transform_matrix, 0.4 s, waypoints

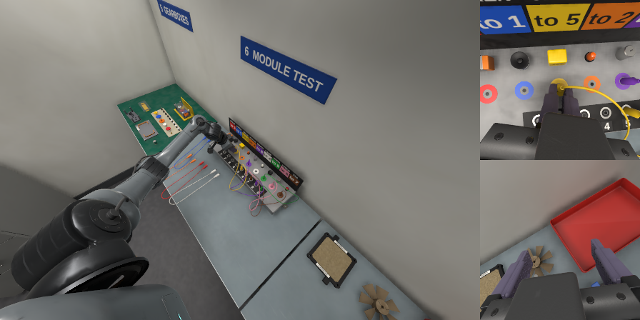R 453 -431 225, 68 -30 -67, -41 -91 0, 94. L 555 537 71, 47 -12 -88, -26 -97 0, 11. Base. Head 50 55. Camera 206 56 799, 37 45 -82, 77 -64 0
right matrix: 0.614 -0.406 0.676 0.453 -0.270 -0.914 -0.303 -0.431 0.741 0.003 -0.671 0.225; gripper: 0.094
left matrix: 0.846 -0.259 0.466 0.555 -0.227 -0.966 -0.124 0.537 0.482 -0.001 -0.876 0.071; gripper: 0.011
base: 0.000 0.000 0.000
head: 0.881 0.956

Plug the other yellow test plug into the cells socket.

left matrix: 0.846 -0.259 0.466 0.552 -0.227 -0.966 -0.124 0.537 0.482 -0.001 -0.876 0.061; gripper: 0.000
